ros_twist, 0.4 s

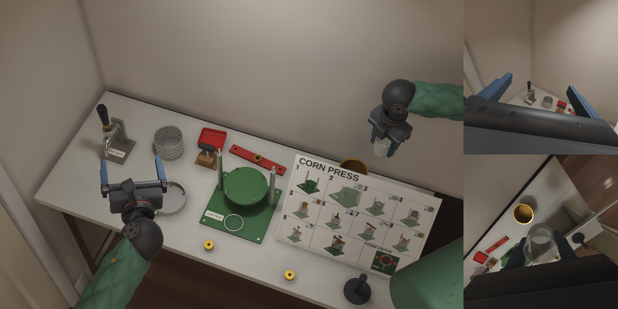R 693 -215 1149, 0 0 -100, -90 -43 0, 52. L 631 463 1381, 99 -1 -12, -3 -99 -15, 110. Base. Camera -145 404 2482, 56 -12 -82, -23 -97 -1

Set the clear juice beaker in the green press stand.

right_twist: {linear: {x: 0.000, y: 0.221, z: 0.015}, angular: {x: 0.00, y: 0.00, z: 0.00}}
right_gripper: {position: 0.047}
left_twist: {linear: {x: 0.002, y: 0.002, z: -0.002}, angular: {x: 0.00, y: 0.00, z: 0.00}}
left_gripper: {position: 0.110}
cmd_vel: {linear: {x: 0.000, y: 0.000}, angular: {z: 0.000}}
